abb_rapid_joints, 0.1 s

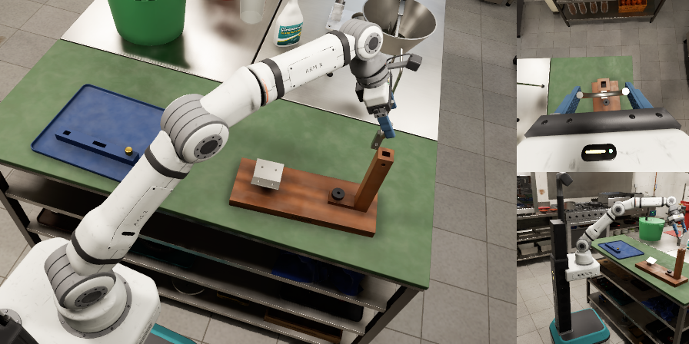R joints 34 37 49 -24 71 49, 612 -473 391, 11 -54 -84, -98 -19 0, 82. Torso joints 495. Base. Camera -197 -409 1124, 58 16 -80, 38 -92 10
MoveAbsJ [33.7,36.6,49.1,-24.2,71.1,48.8], vmax, fine, tool0;
g_MoveTo 82.2;
Set_torso [495.0];
Set_base [0.0,0.0,0.0];

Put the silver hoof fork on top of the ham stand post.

MoveAbsJ [35.4,41.2,41.7,-23.3,72.8,46.1], vmax, fine, tool0;
g_MoveTo 72.5;
Set_base [0.2,0.0,0.0];
